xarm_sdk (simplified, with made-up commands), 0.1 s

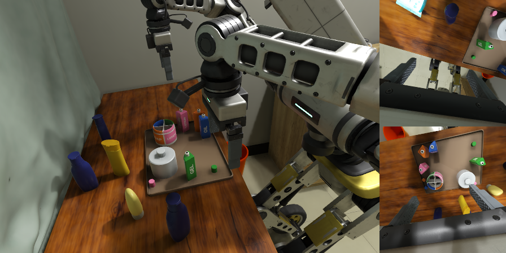R 446 -255 323, 0 0 -100, 0 100 0, 110. L 387 115 282, 0 0 -100, 0 -100 0, 110. Base. Camera 506 464 585, -12 -81 -57, -97 22 -11
right.set_servo_cartesian([446.4, -255.4, 323.4, 180.0, 0.0, 180.0])
right.set_gripper_position(850)
left.set_servo_cartesian([387.1, 114.5, 281.9, 180.0, 0.0, 0.0])
left.set_gripper_position(850)
base.move(0.0, 0.0, 0.0)

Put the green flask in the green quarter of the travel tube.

right.set_servo_cartesian([446.5, -244.2, 312.4, 180.0, 0.0, 180.5])
left.set_servo_cartesian([387.1, 114.7, 281.9, 180.0, 0.0, 0.1])
base.move(0.1, 0.0, 0.0)
